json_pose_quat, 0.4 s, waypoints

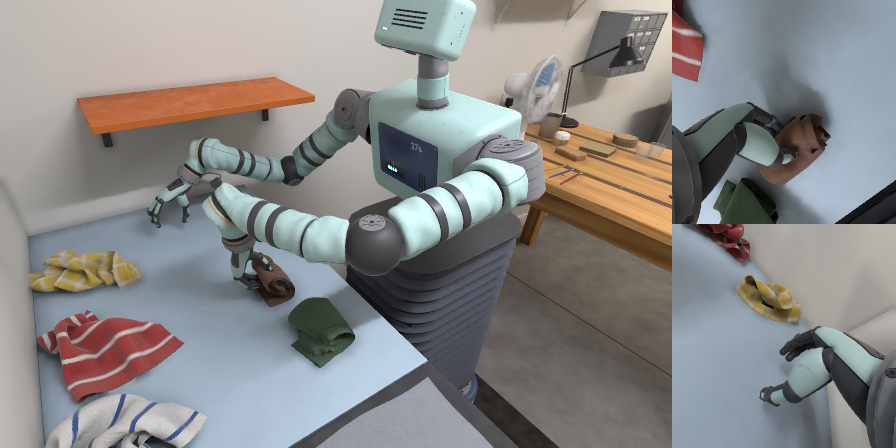R 564 -380 841, 14 0 -99, 99 0 14, 53, tips 12 7 104, 18 72 105, 3 72 105. L 454 -46 851, -75 1 -66, -66 2 75, 10, tips 13 -30 104, 17 -51 105, 4 -53 104. Base. Camera 727 594 1414, -49 -69 -53, -83 56 3
{"right": {"position": [0.564, -0.380, 0.841], "rotation": [0.047, 0.705, 0.706, 0.049], "gripper": 0.053, "thumb": [0.012, 0.007, 0.104], "index": [0.018, 0.072, 0.105], "middle": [0.003, 0.072, 0.105]}, "left": {"position": [0.454, -0.046, 0.851], "rotation": [0.289, 0.636, -0.653, -0.292], "gripper": 0.010, "thumb": [0.013, -0.030, 0.104], "index": [0.017, -0.051, 0.105], "middle": [0.004, -0.053, 0.104]}, "base": [0.000, 0.000, 0.000]}

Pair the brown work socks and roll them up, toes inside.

{"right": {"position": [0.564, -0.380, 0.840], "thumb": [0.012, 0.006, 0.104]}, "left": {"position": [0.471, -0.046, 0.840], "rotation": [0.346, 0.617, -0.618, -0.344], "gripper": 0.000, "thumb": [0.014, -0.040, 0.100], "index": [0.018, -0.045, 0.103], "middle": [0.004, -0.050, 0.103]}}
